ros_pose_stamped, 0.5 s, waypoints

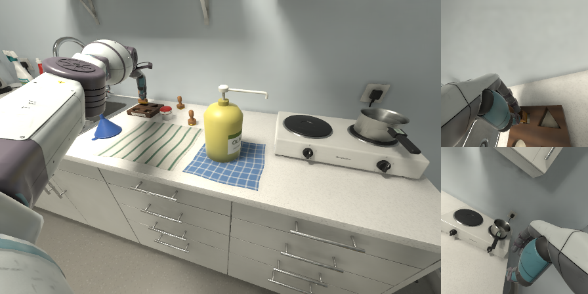R 700 -256 1217, 17 3 -99, 97 16 17, 39, tips 21 28 153, 30 88 155, 6 88 154. L 799 965 988, -5 6 -100, -68 -73 -1, 3, tips 21 -45 153, 30 -65 153, 5 -72 154. Base. Head 34 36. Camera 228 49 1332, 68 45 -59, 55 -83 0
right_pose: {position: {x: 0.6996, y: -0.2561, z: 1.2166}, orientation: {x: 0.643, y: 0.761, z: 0.066, w: 0.055}}
right_gripper: {position: 0.0395}
right_thumb: {thumb_x: 0.0212, thumb_y: 0.0281, thumb_z: 0.1530}
right_index: {index_x: 0.0297, index_y: 0.0879, index_z: 0.1546}
right_middle: {middle_x: 0.0059, middle_y: 0.0880, middle_z: 0.1542}
left_pose: {position: {x: 0.7991, y: 0.9646, z: 0.9885}, orientation: {x: -0.930, y: 0.366, z: 0.034, w: 0.019}}
left_gripper: {position: 0.0031}
left_thumb: {thumb_x: 0.0209, thumb_y: -0.0451, thumb_z: 0.1527}
left_index: {index_x: 0.0297, index_y: -0.0647, index_z: 0.1533}
left_middle: {middle_x: 0.0054, middle_y: -0.0724, middle_z: 0.1537}
base: {forward: 0.0000, left: 0.0000, turn_left: 0.000}
head: {pan: 0.587, tilt: 0.626}

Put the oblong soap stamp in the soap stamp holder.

right_pose: {position: {x: 0.7006, y: -0.2564, z: 1.2159}, orientation: {x: 0.643, y: 0.761, z: 0.066, w: 0.055}}
right_gripper: {position: 0.0398}
right_thumb: {thumb_x: 0.0211, thumb_y: 0.0278, thumb_z: 0.1531}
right_index: {index_x: 0.0297, index_y: 0.0881, index_z: 0.1547}
right_middle: {middle_x: 0.0060, middle_y: 0.0887, middle_z: 0.1540}
left_pose: {position: {x: 0.8016, y: 0.9647, z: 0.9744}, orientation: {x: -0.927, y: 0.372, z: 0.035, w: 0.020}}
left_gripper: {position: 0.0000}
left_thumb: {thumb_x: 0.0197, thumb_y: -0.0537, thumb_z: 0.1496}
left_index: {index_x: 0.0295, index_y: -0.0631, index_z: 0.1527}
left_middle: {middle_x: 0.0061, middle_y: -0.0650, middle_z: 0.1505}
